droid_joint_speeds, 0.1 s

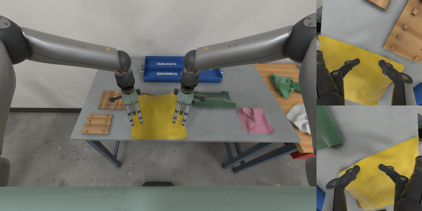R joints 102 20 -128 93 -57 9 0, 547 -134 61, 0 -1 -100, -95 30 -1, 45, tips 0 -32 145, 23 102 129, 0 30 147, -23 103 129. L joints 102 21 -127 93 -57 9 -1, 547 139 59, 0 0 -100, 95 31 0, 45, tips 0 32 145, 23 -103 129, 0 -30 147, -23 -102 129. Torso joints 813. Base. Head 0 54. Camera 129 0 669, 58 0 -82, 0 -100 0

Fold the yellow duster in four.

[-0.09, 0.03, 0.08, 0.02, -0.06, -0.09, -0.57, 0.64, 0.000, 0.000, 0.000, 0.000, 0.000, 0.000, 0.000, 0.000, 0.000, 0.000, 0.000, 0.000, 0.02, -0.01, -0.09, 0.10, 0.12, -0.08, -0.48, 0.64, 0.000, 0.000, 0.000, 0.000, 0.000, 0.000, 0.000, 0.000, 0.000, 0.000, 0.000, 0.000, -0.005, 0.000, 0.000, 0.00, 0.00, 0.00]
